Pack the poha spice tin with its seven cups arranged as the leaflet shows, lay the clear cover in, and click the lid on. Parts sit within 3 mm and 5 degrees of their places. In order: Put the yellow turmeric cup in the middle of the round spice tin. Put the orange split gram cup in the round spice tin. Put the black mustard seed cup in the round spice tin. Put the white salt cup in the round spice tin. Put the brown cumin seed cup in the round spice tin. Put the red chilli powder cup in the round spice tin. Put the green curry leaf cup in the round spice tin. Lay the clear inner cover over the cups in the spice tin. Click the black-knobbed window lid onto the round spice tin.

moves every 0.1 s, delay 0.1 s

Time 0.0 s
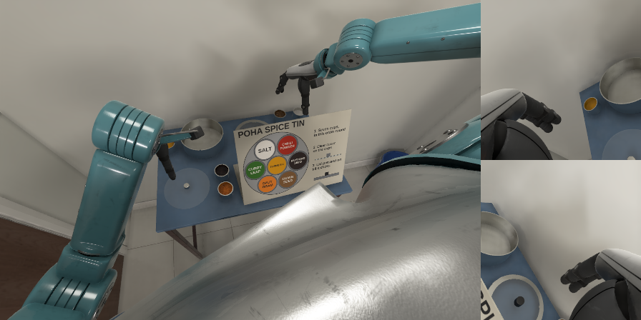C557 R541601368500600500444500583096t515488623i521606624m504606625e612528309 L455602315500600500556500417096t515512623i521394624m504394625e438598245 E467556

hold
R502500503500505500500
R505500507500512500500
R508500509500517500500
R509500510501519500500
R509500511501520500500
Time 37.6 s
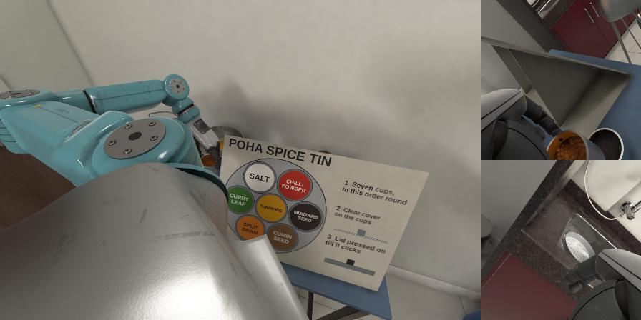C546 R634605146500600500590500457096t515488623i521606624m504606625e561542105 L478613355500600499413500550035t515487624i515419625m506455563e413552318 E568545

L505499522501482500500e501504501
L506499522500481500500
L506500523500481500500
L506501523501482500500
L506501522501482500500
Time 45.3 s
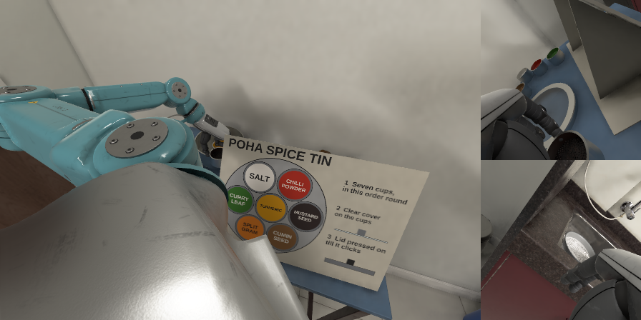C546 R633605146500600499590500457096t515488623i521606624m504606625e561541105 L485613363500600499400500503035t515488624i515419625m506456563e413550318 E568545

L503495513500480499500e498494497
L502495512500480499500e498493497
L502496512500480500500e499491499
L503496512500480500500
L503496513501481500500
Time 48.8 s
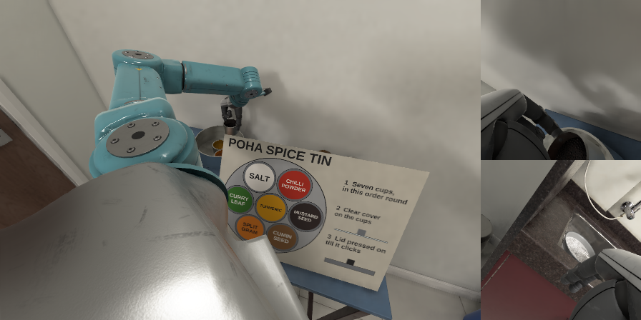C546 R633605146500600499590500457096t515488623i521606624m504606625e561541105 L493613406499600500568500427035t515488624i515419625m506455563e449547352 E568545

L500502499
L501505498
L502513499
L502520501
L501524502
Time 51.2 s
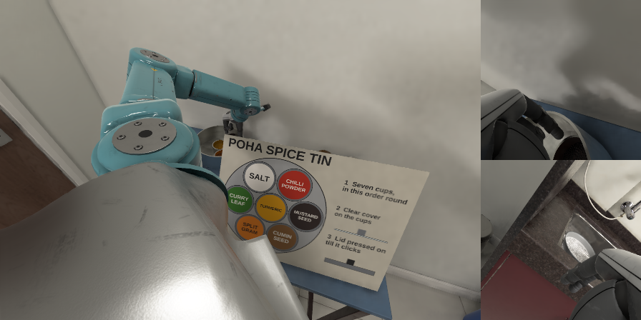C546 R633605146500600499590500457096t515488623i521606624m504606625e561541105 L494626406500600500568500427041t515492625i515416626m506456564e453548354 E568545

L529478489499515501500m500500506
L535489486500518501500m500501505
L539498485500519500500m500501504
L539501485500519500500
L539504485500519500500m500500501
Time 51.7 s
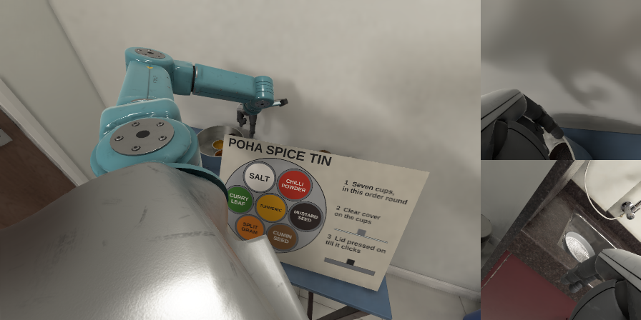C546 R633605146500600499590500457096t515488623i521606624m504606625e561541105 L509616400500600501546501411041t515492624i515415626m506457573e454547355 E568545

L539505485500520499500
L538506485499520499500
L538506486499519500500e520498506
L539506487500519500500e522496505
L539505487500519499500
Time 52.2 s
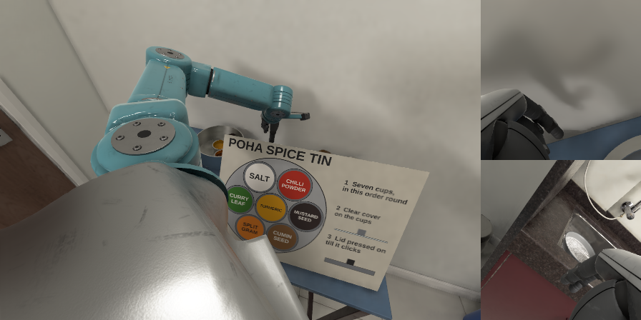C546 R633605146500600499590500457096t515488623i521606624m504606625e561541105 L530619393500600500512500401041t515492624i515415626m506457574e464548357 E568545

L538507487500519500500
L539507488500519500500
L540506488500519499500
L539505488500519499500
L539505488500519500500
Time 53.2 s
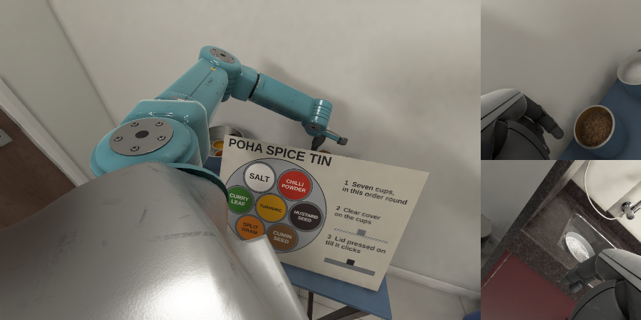C546 R633605146500600499590500457096t515488623i521606624m504606625e561541105 L572625381500600500444500417041t515492624i515415626m506457574e490549358 E568545

L541501491500519499500
L540501492500519500500
L540500493500519500500
L540499493500519499500
L536498494500517499500
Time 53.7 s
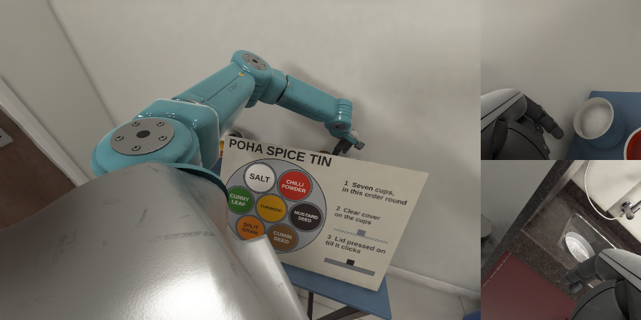C546 R634605146500600499590499457096t515488623i521606624m504606625e561542105 L594626376500600500419499441041t515492624i515415626m506457574e507550354 E568545

L529498496501514499500
L516499498501508499500
L505500499
L500500500
L500500500500500500500
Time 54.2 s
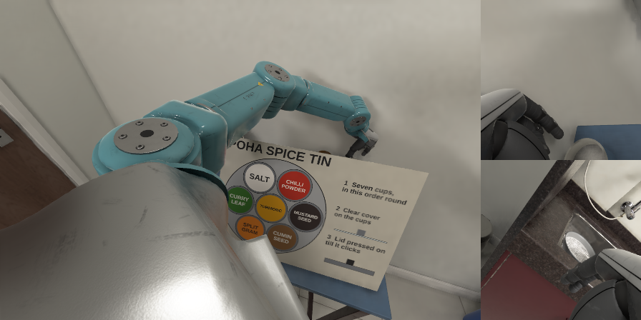C546 R634606146500600499590500457096t515488623i521606624m504606625e561542105 L606625374501600500409501459041t515492624i515415626m506457574e517553349 E568545

hold
hold
L499508500500500501500t500504500i500495500
L499515500
L500518500
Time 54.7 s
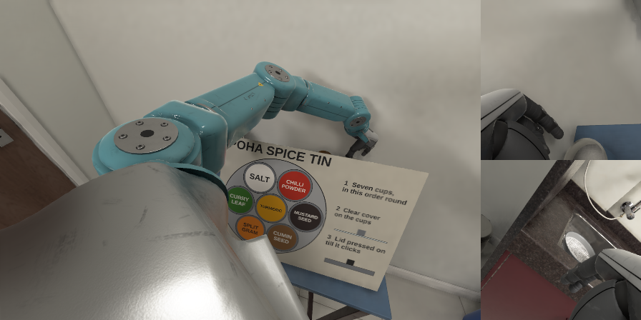C546 R634605146500600500590500457096t515488623i521606624m504606625e561542105 L606627374500600500409500459042t515492625i515414626m506457574e517554349 E568545

L500516501
L500509500
L500503500
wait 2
Lt500498500i500501500
Lt500492500i500507500
Lt500489500i500511500
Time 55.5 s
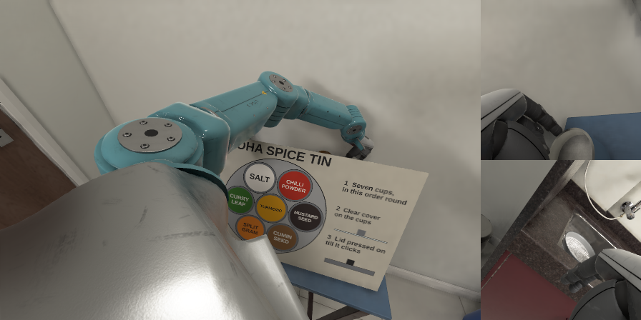C546 R634605146500600499590500457096t515488623i521606624m504606625e561542105 L606633374500600500409500459047t515495624i515410626m506457574e519558347 E568545

Lt500490500i500511500
Lt500499500i500501500
Lt501495500i501504500m500500498
Lt501491499i501508499m500500497
Lm500500497
L500498500t500489499i500511499m500500497
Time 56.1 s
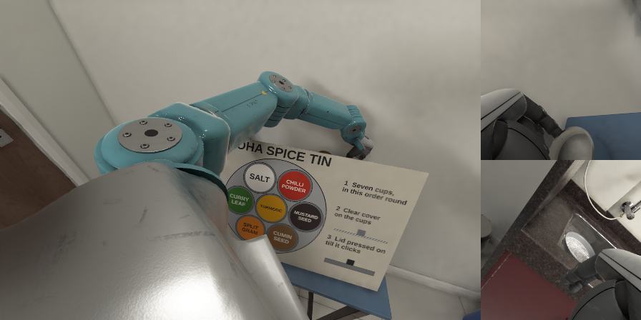C546 R634605146500600499590500457096t515488623i521606624m504606625e561542105 L606633374500600500409500459034t515487625i515419626m506457572e519558347 E568545

L497488500500499500500t500489499m500500497e495487505
L491476501500498500500i501511499m500500497
L476470504500495500500m500500497
L461470506500492500500
L450475509500491500500m500500497
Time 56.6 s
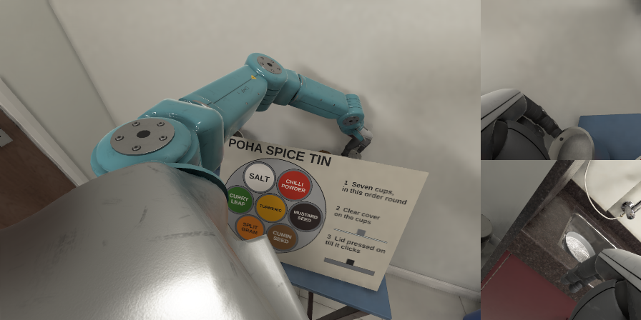C546 R633605146500600500590500457096t515488623i521606624m504606625e561541105 L599623375500600500411500454034t515487624i515419625m506457567e512550352 E568545

L446482510500491500500
L444488511499490501500
L444491511499490501500m500499498
L444493511499490500500
L443494511500490500500
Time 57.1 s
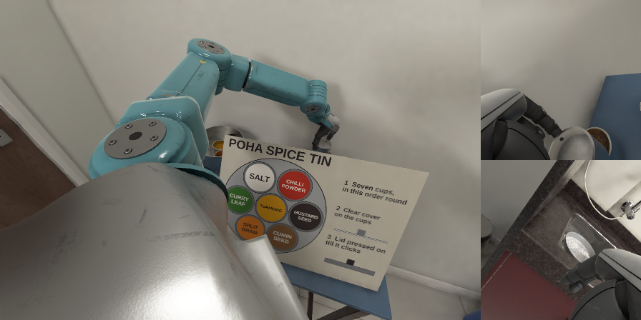C546 R633605146500600500590500457096t515488623i521606624m504606625e561541105 L570615380501600500421501439034t515487624i515419625m506456564e484545359 E568545

L444495511500491501500
L444497511500491501500
L444498512499490501500
L444499512499490501500
L444499511500491500500e454509480
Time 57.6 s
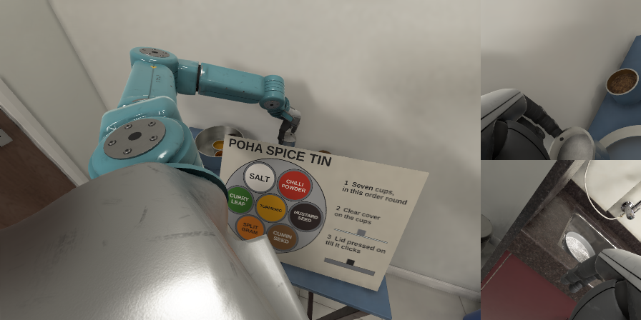C546 R633605146500600500590500457096t515488623i521606624m504606625e561541105 L541613386500600500433500426034t515487624i515419625m506455563e456547355 E568545

L443500511500491500500e456511476
L444500511500490500500e460511475
L445499511500490500500e463507474
L444501511500490501500e466505473
L444501511499491501500e468504473
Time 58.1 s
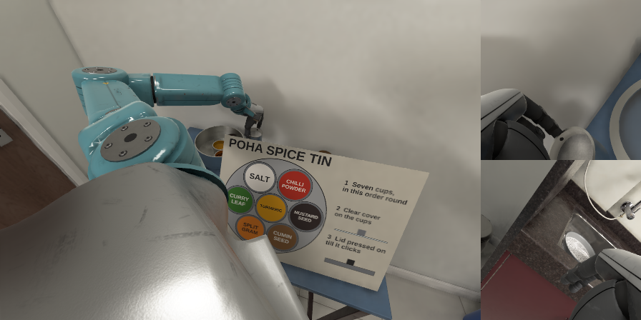C546 R633605146500600500590500457096t515488623i521606624m504606625e561541105 L511612392501600501447501415034t515487624i515419625m506455563e433552342 E568545

L444501512499491500500e473503472
L444501512500490500500e476500473
L444501511500490501500e479500474
L445501511500491501500
L451501510500492500500
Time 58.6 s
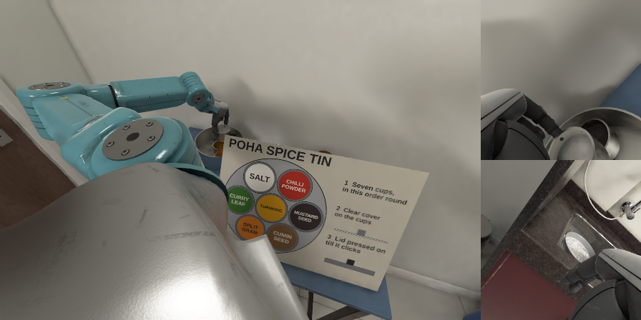C546 R633605146500600500590500457096t515488623i521606624m504606625e561541105 L481613398500600500462500407034t515487624i515419625m506455563e419553328 E568545

L460501508500493500500
L477500504500495501500
L492500502
hold
hold
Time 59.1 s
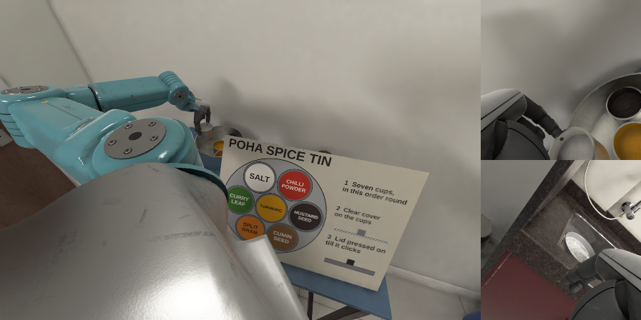C546 R633605146500600500590500457096t515488623i521606624m504606625e561541105 L467614400500600500471500404034t515487624i515419625m506455563e415552321 E568545

hold
L499502500
L498505500
L497513500501500499500e499508497
L496520501e500510498
L498523501e501509500
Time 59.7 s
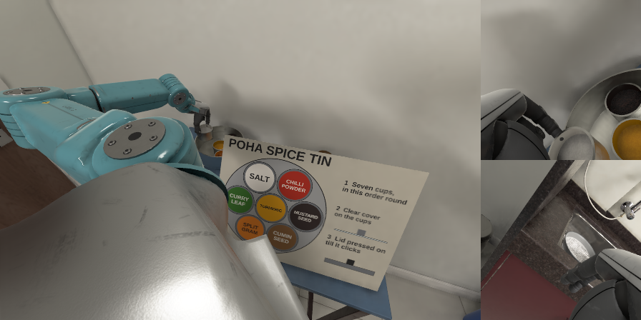C546 R633605146500600500590500457096t515488623i521606624m504606625e561541105 L466616400500600500471500404034t515487624i515419625m506455563e415553321 E568545

L500523500e502509503
L501523500e504509503
L500522500t502488499m500499499e504507504
L500517500e503505503
L500511500e502506501
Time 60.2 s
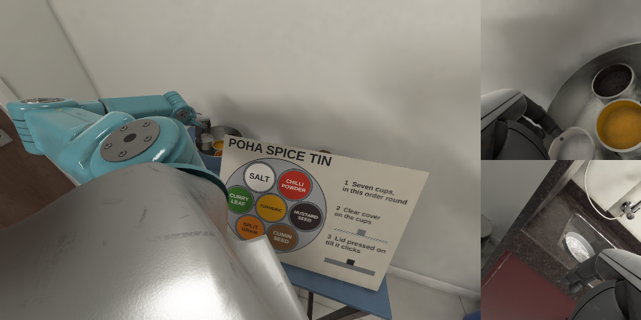C546 R633605146500600500590500457096t515488623i521606624m504606625e561541105 L466628401500600501470501404034t515487624i515419625m506455563e416557322 E568545

L500505500
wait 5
L499501500
Lt500489499
hold
hold
Lt499494500i500505500
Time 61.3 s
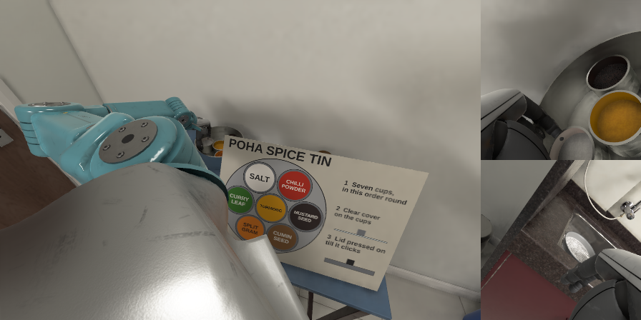C546 R634605146500600500590500457096t515488623i521606624m504606625e561542105 L466632401500600501471501404035t516487625i515419625m506455563e417559323 E568545

Lt501500500i500500501
Lt500501500i500499500
Lt500502500i500499500
Lt500502500i500498499
L500498500t500503500i500498500
L500487500i500498500
L503475499500501500500i500499500m500501504
L515469497499503500500t499501500m500502507
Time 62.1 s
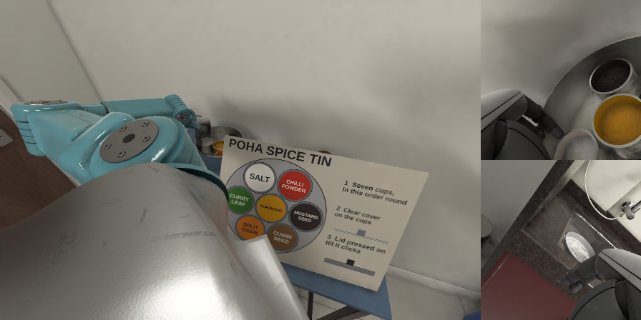C546 R634605146500600499590500457096t515488623i521606624m504606625e561542105 L466628401500600501471501404041t516490625i515415625m506455563e416558322 E568545

L529470495499506500500m500501508e505492509
L543480493500509500500m500501507e509498514
L550491492500510500500m500500505e514500520
L553498491500511500500e518499525
L554502491500511500500m500500502e521499525
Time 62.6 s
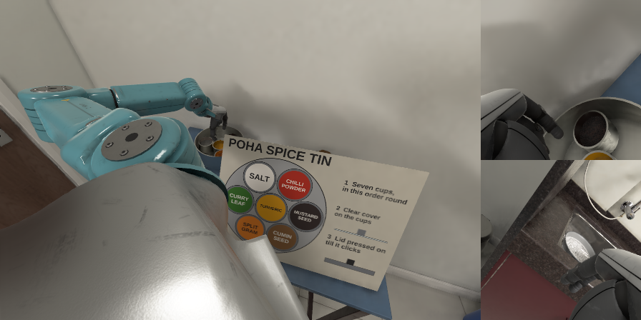C546 R633605146500600500590500457096t515488623i521606624m504606625e561541105 L485617397500600500458500409040t515491625i515415625m506457573e419554327 E568545

L553503491500511500500e524500526
L554504491500511500500e526499526
L553505491500511500500
L553505491500511500500
L553505491500511500500
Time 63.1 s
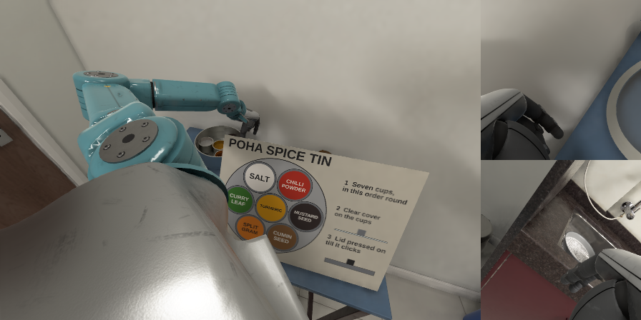C546 R633605146500600499590500457096t515488623i521606624m504606625e561541105 L513620393500600500440500420040t515491625i515415625m506457574e433553342 E568545

L553505491500511499500
L553505491500511499500
L552505491500511500500
L553505491500511500500
L553505491500511499500
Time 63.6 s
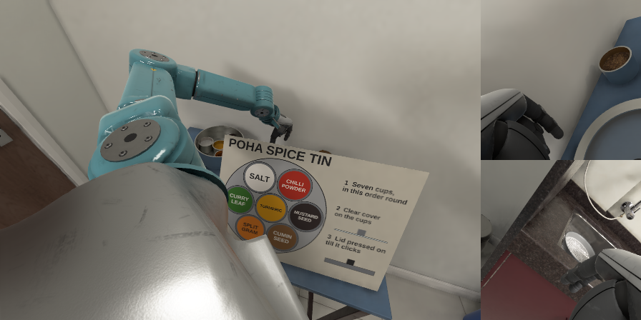C546 R633605146500600499590500457096t515488623i521606624m504606625e561541105 L541622388499600500425500433040t515491625i515415625m506457574e455548354 E568545

L553504491500511499500
L553503491500511500500
L554503491500511500500
L552503492501510499500
L545502493501506499500
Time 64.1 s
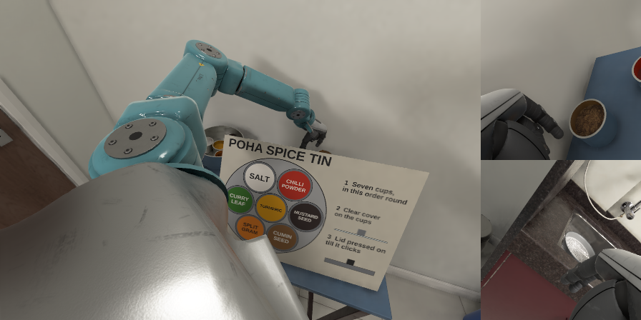C546 R633605146500600499590500457096t515488623i521606624m504606625e561541105 L567624384499600500414499448040t515491625i515415625m506457574e481546359 E568545

L537500494e535498494
L521500496
L508499499
L500500501500500500500
hold
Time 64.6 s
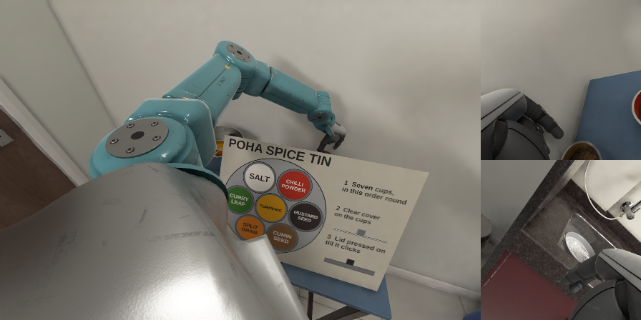C546 R633605146500600499590500457096t515488623i521606624m504606625e561541105 L583625382500600500412500453040t515491625i515415625m506457574e496546357 E568545

L500500500
L500505500t500505500i500495500
L499512501
L499517501i500496500
L500517500
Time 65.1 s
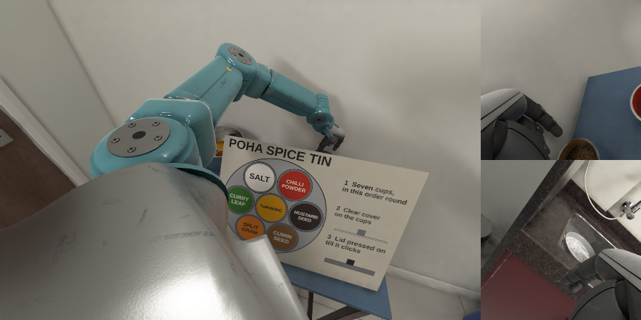C546 R633605146500600500590500457096t515488623i521606624m504606625e561541105 L582628382500600500412500453046t515495625i515411625m506457574e497547357 E568545

L500512500
L500506500
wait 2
Lt500499500i500503500
Lt500493500i500509500
Lt500490500i500512500
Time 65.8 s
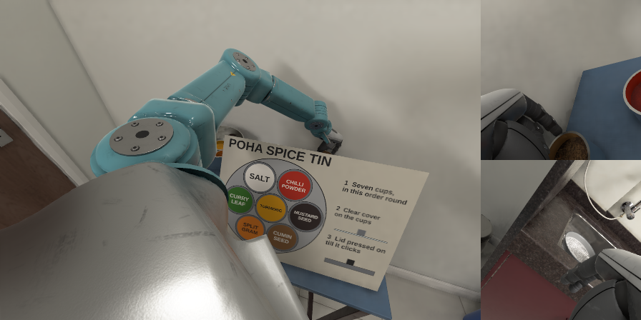C546 R633605146500600499590500457096t515488623i521606624m504606625e561541105 L583633382500600500412500453047t515496625i515412625m506457574e499550357 E568545

Lt500490500i500505500
Lt500498500i500505500
Li500503500
Lt500497500i501508500m500500498
Lt500491499i501511499m500500497
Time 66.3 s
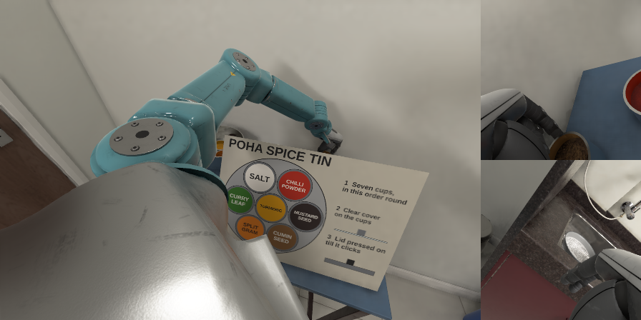C546 R633605146500600499590500457096t515488623i521606624m504606625e561541105 L583633382500600500412500453037t515490625i515420625m506457574e499550357 E568545

L499498500i501510499
L496490500t501488499i501511499m500500497
L491480500m500500497
L476475502500495500500m500500497
L461475504500490500500m500500497
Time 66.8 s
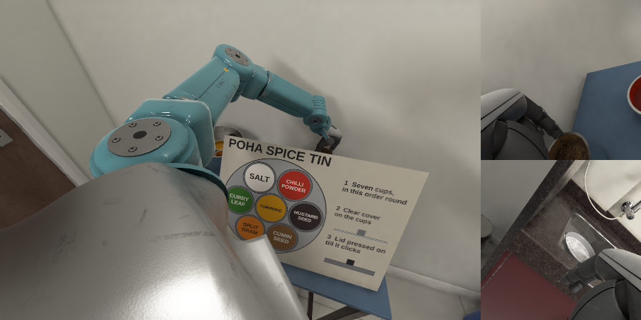C546 R633605146500600500590500457096t515488623i521606624m504606625e561541105 L579627382500600500412500452036t515490624i515421626m506456569e495548357 E568545

L452479506500487500500
L449483506499487500500m500500497
L448487505499486500500
L447489505500486500500m500500497
L447491506500486501500
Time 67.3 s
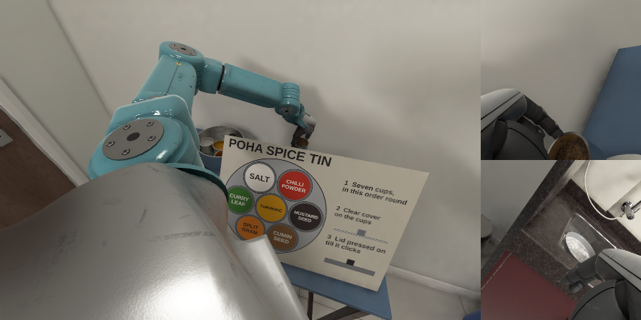C546 R633605146500600500590500457096t515488623i521606624m504606625e561541105 L554618385501600500426501433036t515490624i515421626m506456566e469546358 E568545

L447492506499486501500
L447493506499487501500m500499498e455511481
L447494506500487501500
L447495506500486500500
L447496506500486500500
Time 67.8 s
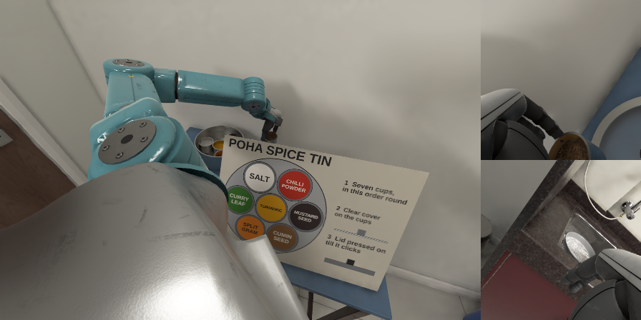C546 R633605146500600500590500457096t515488623i521606624m504606625e561541105 L526613388500600500445501417036t515490624i515421626m506456563e444551350 E568545

L447498506500486501500e464510473
L448499506500487501500
L454501506500488500500
L463503504500490500500
L479502502
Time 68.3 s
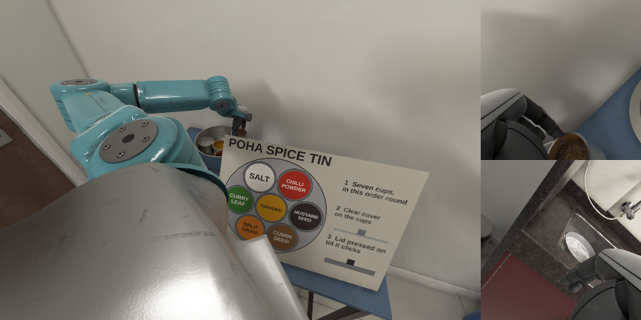C546 R633605146500600500590500457096t515488623i521606624m504606625e561541105 L499613391501600501466501406036t515490624i515421626m506455562e426555336 E568545

L493501501
L500500501499500501500
L501500500
hold
L501506500
